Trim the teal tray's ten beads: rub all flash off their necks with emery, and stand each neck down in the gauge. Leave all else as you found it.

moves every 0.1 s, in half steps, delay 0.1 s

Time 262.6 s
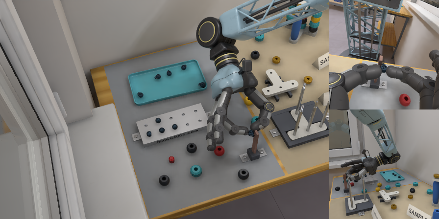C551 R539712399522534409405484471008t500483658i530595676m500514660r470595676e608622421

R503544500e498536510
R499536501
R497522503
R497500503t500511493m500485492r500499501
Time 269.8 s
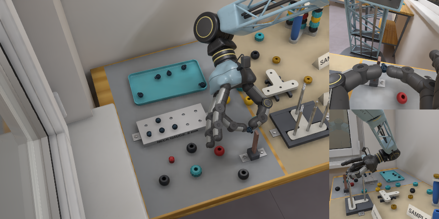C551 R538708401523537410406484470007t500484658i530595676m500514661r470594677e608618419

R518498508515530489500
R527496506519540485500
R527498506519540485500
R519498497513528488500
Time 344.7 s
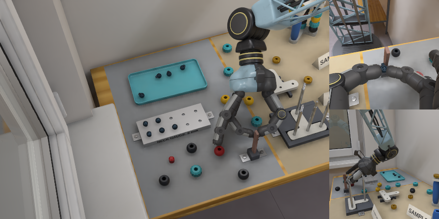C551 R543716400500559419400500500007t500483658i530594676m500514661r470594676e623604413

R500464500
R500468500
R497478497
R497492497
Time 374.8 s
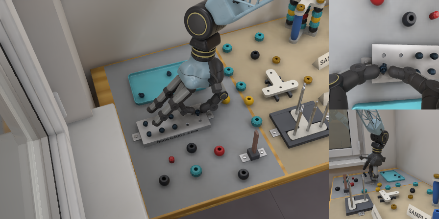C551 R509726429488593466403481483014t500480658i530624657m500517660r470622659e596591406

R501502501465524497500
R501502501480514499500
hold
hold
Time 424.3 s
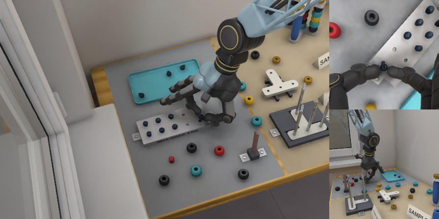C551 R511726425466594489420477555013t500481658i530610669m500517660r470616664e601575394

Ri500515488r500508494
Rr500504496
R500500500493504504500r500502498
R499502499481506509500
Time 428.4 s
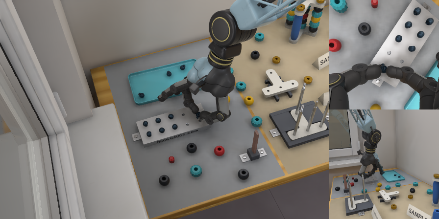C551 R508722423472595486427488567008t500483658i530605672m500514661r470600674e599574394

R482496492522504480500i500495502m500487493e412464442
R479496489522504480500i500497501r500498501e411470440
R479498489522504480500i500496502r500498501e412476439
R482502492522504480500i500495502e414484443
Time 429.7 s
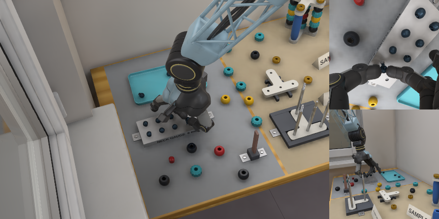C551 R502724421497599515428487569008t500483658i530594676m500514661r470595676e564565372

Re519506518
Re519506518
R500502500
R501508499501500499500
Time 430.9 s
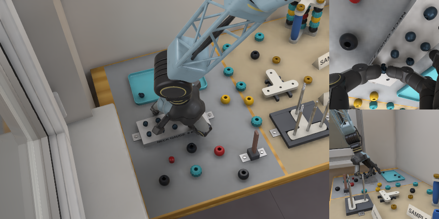C551 R501726421510596527428488568007t500483658i530594676m500513661r470595676e554567367

R497502497516504485500
R497502497516504485500
R496502496516502485500
R497502497516502485500
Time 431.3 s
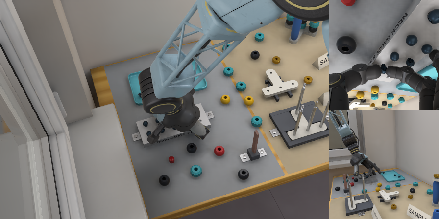C551 R501727420521590539428487569007t500483658i530594676m500513661r470595676e542569358

R499502499515502487500e467516484
R499500499
hold
hold
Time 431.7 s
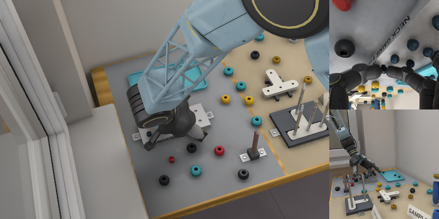C551 R501727420527586544428487569007t500483658i530594676m500513661r470595676e537572356

R499502499
R499502499t500507496m500490495
Rt500506496m500491495
R499502499t500505497m500492496
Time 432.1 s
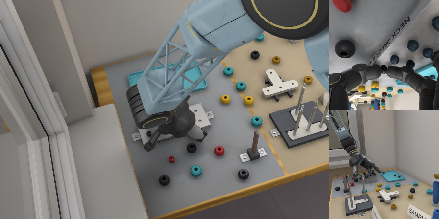C551 R501727420527586544428487568007t500483658i530594676m500514661r470595676e537572356

Rm500493496
Rm500493497
Rt500503498m500495497
Rt500501499m500498499
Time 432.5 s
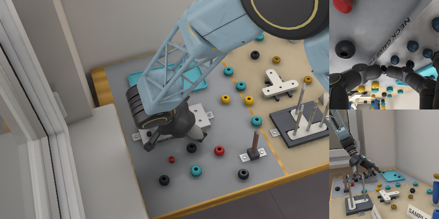C551 R501727420527586544428487568007t500483658i530594676m500514661r470595676e537572356

Rt500499500m500501500
hold
Rt500498500m500501500
Rm500501500
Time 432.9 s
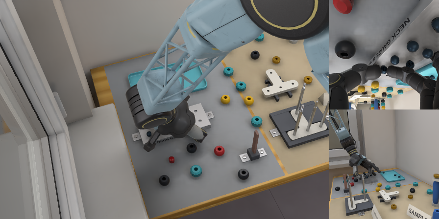C551 R501727420527586544428487568009t500483658i530594676m500515661r470595676e537572356

Rt500496501m500503500
Rt500495501
hold
Rt500496501
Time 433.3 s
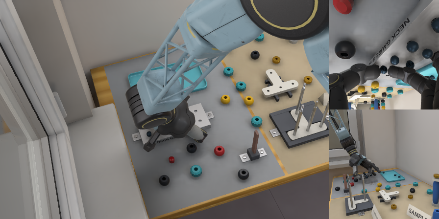C551 R500727420527586544428487568013t500481657i530594676m500517661r470595676e537572356

Rt500496501
hold
R501500499
R501490499t500498502
R500480500
R501476501t500502501i500507497r500507497
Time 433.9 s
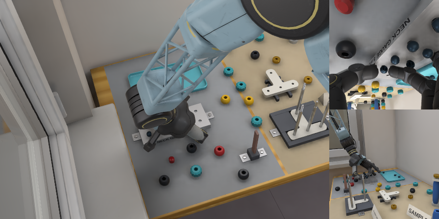C551 R501726420527586544428487568018t500477658i530595676m500518661r470595676e538570355

R501480501t500503499i500516491m500500499r500516491
R500486500i500517491r500517491
Rt500502499i500516490r500516490
Ri500514490r500515489
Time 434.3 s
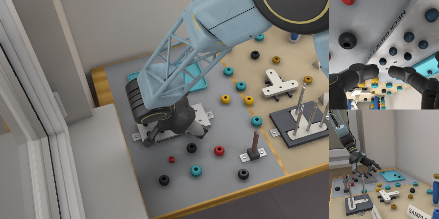C551 R501722420527586544428487568016t500479658i530607670m500518660r470608670e540569355

Ri500512490r500511491
Ri500509493r500508493
Rr500505496
R501500501500498500500i500503498
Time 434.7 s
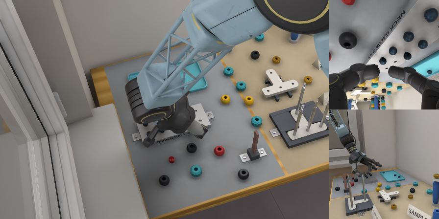C551 R501722420527586544428487568015t500480658i530623658m500518660r470623658e540569355

R507494507496484504500
R515488516493468507500
R521486524490458509500
R520492525488452511500
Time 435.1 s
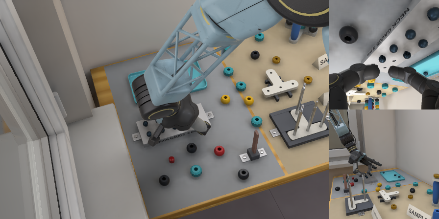C551 R502721422520587545421487560015t500480658i530625657m500518660r470625657e544566355

R520496528485448511500e567472523
R516496526487452509500e562482530
R506498524487460506500e552492534
R498502521488466505500e547500541
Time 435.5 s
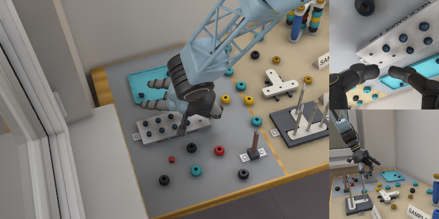C551 R505720427498592540405486529015t500480658i530625657m500518660r470625657e557560360

R495502521488468505500e551506548
R496500522488466505500e560510554
R495500524490466504500e566516561
R483502526489464502500e567528571
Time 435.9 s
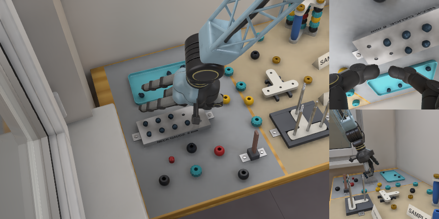C551 R504720432486595529401484502015t500480658i530625657m500518660r470625657e571562372

R469504528487462501500e561542580
R460508528486460502500e559556584
R457506530486460502500e558566588
R449506533486458499500e542578586
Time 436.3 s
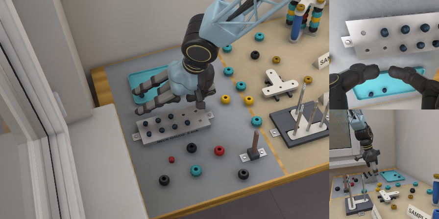C551 R498721436480596517404483479015t500480658i530625657m500518660r470625657e580569385

R436508536485456498500e509584573
R427514536485454498500e473584554
R425512536486454496500e446580538
R422512536488454495500e425582527
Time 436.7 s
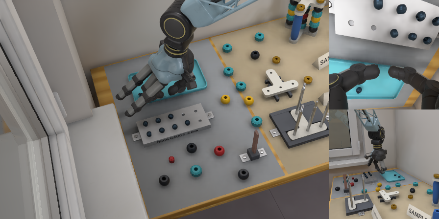C551 R483723445479598498417481448015t500480658i530625657m500518660r470625657e579591402

R428512530489458494500e423578519
R444510524493466495500i500502498
R462504515496480498500i500502498
Ri500502498
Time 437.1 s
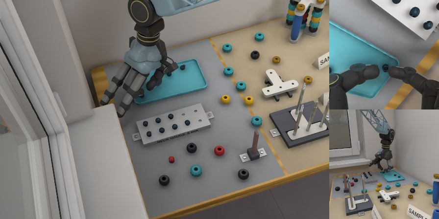C551 R471725450485598486433479429015t500480658i530621661m500518660r470625657e568603405

R494496500500500500500i500503497
Ri500505495
hold
Ri500508493
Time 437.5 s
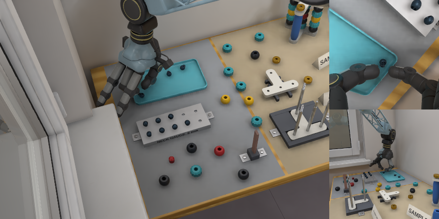C551 R469725451486598485435479426015t500480658i530618663m500518660r470625657e566606406

Ri500508492
Ri500509491
R500500497
R502504496499488501500i500509491
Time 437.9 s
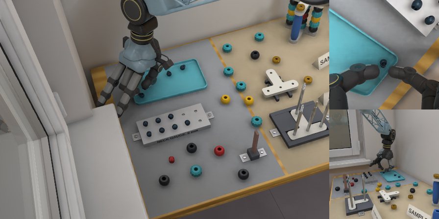C551 R469725451486598485435479427015t500480658i530619662m500518660r470625657e566606406

R503512494499476501500i500510490
R504520496500480500500i500510490
R503520497500490500500i500506494
R501512499500496500500i500503497
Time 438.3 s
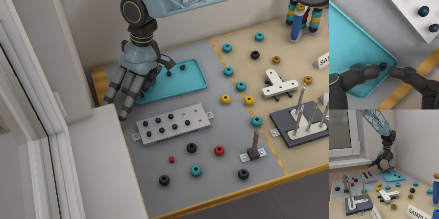C551 R469728450488598483445479419015t500480658i530625657m500518660r470625657e566609407

R500506500500498500500
hold
Ri500502498
hold
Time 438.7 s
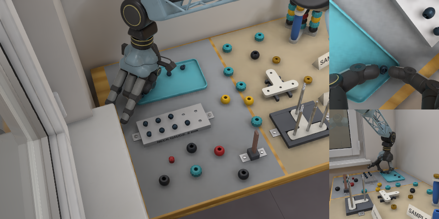C551 R469729450488598483446479418015t500480658i530623658m500518660r470625657e565610407

hold
Rt500503500i500501499m500496500
Rt500505500m500495500
Rm500495500
Rt500504500m500495500
Rt500500499m500499499
Rt500500499i500500499m500496498r500497502
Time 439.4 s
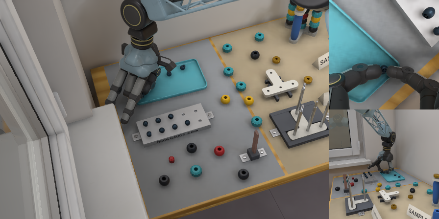C551 R469729450488598483446479418008t500483658i530622659m500514661r470625657e566610407

Ri500498502r500495504
Rt500502499i500497502m500496498r500494505
R501494499i500498501r500492506
R501484501r500492506
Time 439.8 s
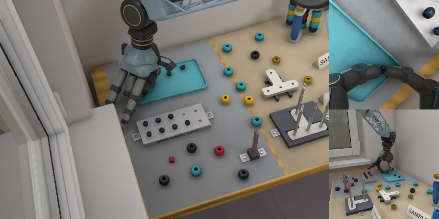C551 R469729450488598483446479418008t500482658i530617664m500513660r470620661e566609407

R501476501
R500476500i500504497r500495503
R500482497
hold
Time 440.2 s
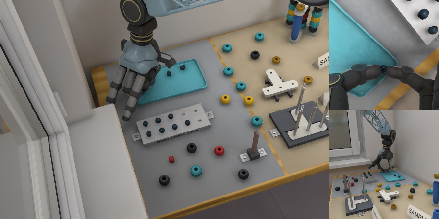C551 R469726450488598483446479418008t500482658i530612667m500513660r470613666e566607406

R500498500
hold
hold
hold
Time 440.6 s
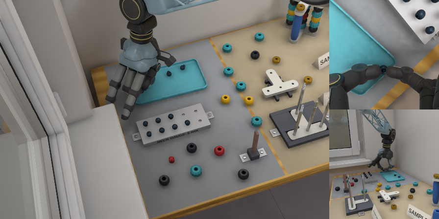C551 R469724450488598483446479418008t500482658i530615665m500513660r470610667e566607406

R521498505
R545494511500496497500
R568488506498476489500
R575484497495454480500
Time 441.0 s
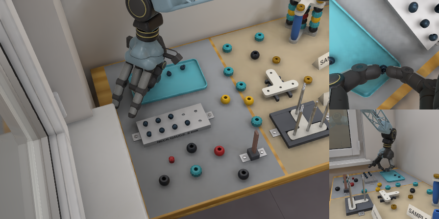C551 R476724451490598483448480417008t500482658i530615665m500513660r470610667e569605407

R572484484492436470500
R565480474493424463500
R557484465498416459500
R556488458502416458500
